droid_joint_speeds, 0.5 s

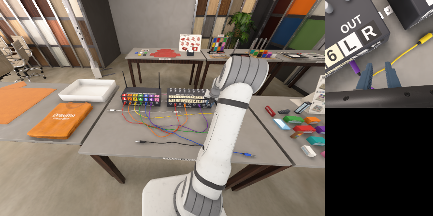R joints 30 31 97 1 35 6, 597 -309 939, 26 -14 -95, -59 -80 -5, 24. Torso joints 452. Base. Camera 6 139 1490, 73 -10 -68, -13 -99 0

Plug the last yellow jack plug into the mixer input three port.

[0.11, 0.08, -0.13, -0.15, 0.07, 0.70, 0.78, 0.000, 0.000, 0.000, 0.000]
